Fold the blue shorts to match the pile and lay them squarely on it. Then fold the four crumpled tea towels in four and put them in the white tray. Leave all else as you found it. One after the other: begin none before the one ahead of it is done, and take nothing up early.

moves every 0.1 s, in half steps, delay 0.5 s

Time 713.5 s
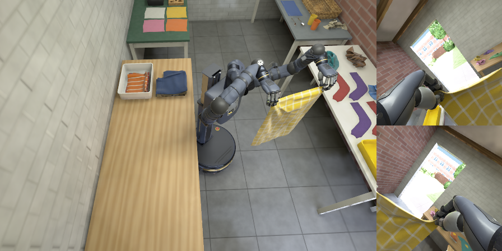C558 R616718425520587455536451421000t513545624i523552626m503553627r487547622l472549609e540709413 L692719451512586451479550584000t515456623i522446626m504445625r487452622l472449609e690757535

B498501500
hold
hold
hold
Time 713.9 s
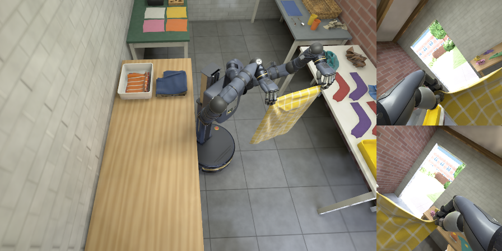C558 R615718426520587455536451421000t513545624i523552626m503553627r487547622l472549609e539709414 L691719453512586451479550584000t515456623i522446626m504445625r487452622l472449609e688757537

hold
B500500500
hold
hold
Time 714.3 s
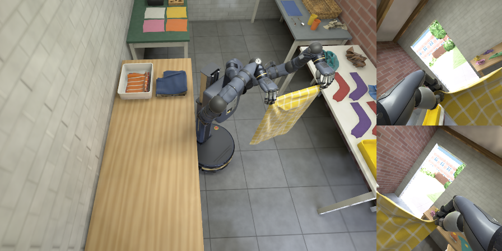C558 R614718427520587455537451421000t513545624i523552626m503553627r487547622l472549609e539709415 L691719453512586451479550584000t515456623i522446626m504445625r487452622l472449609e688757538

hold
hold
hold
hold
